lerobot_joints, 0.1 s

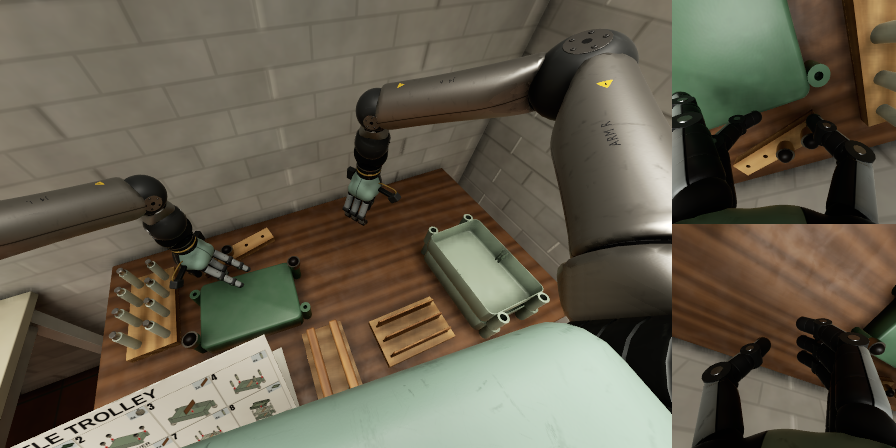R joints 105 34 -123 92 -65 11 21, 572 -231 192, 1 0 -100, -59 81 0, 30, tips 0 -25 145, 23 23 146, 0 23 146, -23 23 146. L joints 89 35 -114 89 -65 0 31, 546 222 99, -1 -1 -100, 39 92 -1, 52, tips 0 36 145, 23 -99 133, 0 -34 146, -23 -103 129. Torso joints 735. Base. Camera 128 -21 755, 59 -17 -79, -28 -96 0
{"right_j1.pos": 104.9, "right_j2.pos": 34.0, "right_j3.pos": -122.7, "right_j4.pos": 91.8, "right_j5.pos": -64.8, "right_j6.pos": 11.0, "right_j7.pos": 20.6, "right_grip.pos": 24, "right_thumb_x.pos": 0.0, "right_thumb_y.pos": -24.9, "right_thumb_z.pos": 144.6, "right_index_x.pos": 23.0, "right_index_y.pos": 22.6, "right_index_z.pos": 146.4, "right_middle_x.pos": 0.0, "right_middle_y.pos": 22.5, "right_middle_z.pos": 146.4, "right_ring_x.pos": -23.0, "right_ring_y.pos": 22.7, "right_ring_z.pos": 146.4, "left_j1.pos": 88.8, "left_j2.pos": 35.0, "left_j3.pos": -114.4, "left_j4.pos": 88.7, "left_j5.pos": -64.6, "left_j6.pos": 0.3, "left_j7.pos": 30.6, "left_grip.pos": 41, "left_thumb_x.pos": 0.0, "left_thumb_y.pos": 35.7, "left_thumb_z.pos": 144.6, "left_index_x.pos": 23.0, "left_index_y.pos": -98.5, "left_index_z.pos": 132.8, "left_middle_x.pos": 0.0, "left_middle_y.pos": -33.8, "left_middle_z.pos": 146.0, "left_ring_x.pos": -23.0, "left_ring_y.pos": -102.5, "left_ring_z.pos": 129.2, "t1.pos": 735.3, "forward.pos": 0.0, "left.pos": 0.0, "turn_left.pos": 0.0}

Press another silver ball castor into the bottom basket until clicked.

{"right_j1.pos": 104.9, "right_j2.pos": 34.0, "right_j3.pos": -122.7, "right_j4.pos": 91.8, "right_j5.pos": -64.8, "right_j6.pos": 11.1, "right_j7.pos": 20.6, "right_grip.pos": 24, "right_thumb_x.pos": 0.0, "right_thumb_y.pos": -25.3, "right_thumb_z.pos": 144.5, "right_index_x.pos": 23.0, "right_index_y.pos": 22.7, "right_index_z.pos": 146.4, "right_middle_x.pos": 0.0, "right_middle_y.pos": 22.6, "right_middle_z.pos": 146.4, "right_ring_x.pos": -23.0, "right_ring_y.pos": 22.8, "right_ring_z.pos": 146.4, "left_j1.pos": 87.9, "left_j2.pos": 28.1, "left_j3.pos": -114.2, "left_j4.pos": 76.5, "left_j5.pos": -64.8, "left_j6.pos": 4.0, "left_j7.pos": 26.0, "left_grip.pos": 41, "left_thumb_x.pos": 0.0, "left_thumb_y.pos": 36.1, "left_thumb_z.pos": 144.2, "left_index_x.pos": 23.0, "left_index_y.pos": -102.1, "left_index_z.pos": 129.4, "left_middle_x.pos": 0.0, "left_middle_y.pos": -34.9, "left_middle_z.pos": 146.0, "left_ring_x.pos": -23.0, "left_ring_y.pos": -102.7, "left_ring_z.pos": 129.6, "t1.pos": 735.1, "forward.pos": 0.1, "left.pos": 0.0, "turn_left.pos": 0.0}
